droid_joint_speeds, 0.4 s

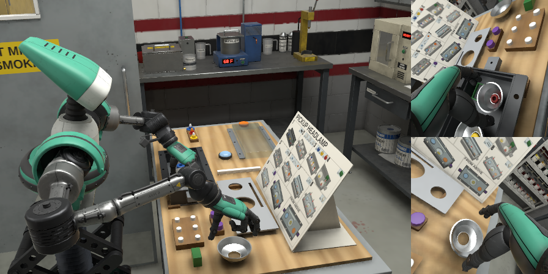R joints 59 94 -45 117 79 -59 27, 490 -394 97, 2 0 -100, 100 1 2, 96, tips 15 -12 123, 24 105 124, 6 106 125, -10 40 66, -22 39 60. L joints 75 31 -66 130 49 -86 45, 399 -39 73, 5 0 -100, -75 66 -3, 77, tips 16 0 125, 24 -93 126, 6 -93 126, -10 -42 60, -22 -40 54. Torso joints 208. Base. Camera 293 -1270 773, 14 91 -40, 99 -16 -3

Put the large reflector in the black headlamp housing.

[0.00, 0.00, 0.00, 0.00, 0.00, 0.00, 0.00, 0.00, 0.000, 0.000, 0.000, 0.000, 0.000, 0.000, 0.000, 0.000, 0.000, 0.000, 0.000, 0.000, 0.000, 0.000, 0.000, -0.05, 0.54, 0.39, 0.21, 0.36, -0.01, -0.16, 0.18, 0.000, 0.000, 0.000, 0.000, 0.000, 0.000, 0.000, 0.000, 0.000, 0.000, 0.000, 0.002, -0.002, 0.000, 0.003, 0.000, 0.000, 0.000, 0.000]
